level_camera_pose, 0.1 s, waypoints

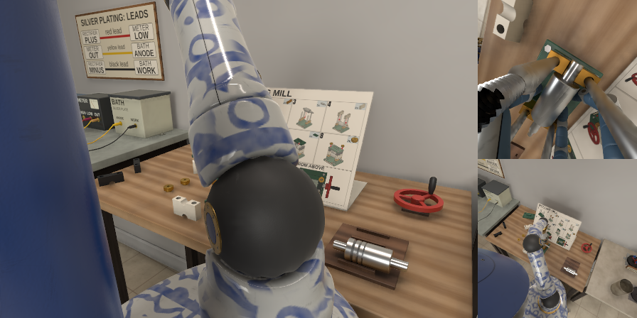R -8 322 740, -9 99 -12, 56 15 81, 42, tips 0 -36 147, 18 19 145, -15 20 144. Base. Camera 383, -1 33 94, 100 4 0
R498580435491599488556515581042t500500500i500500500m500500500 B500500500

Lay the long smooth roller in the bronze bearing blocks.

R498582435490599487557516581097i541504500m447507499
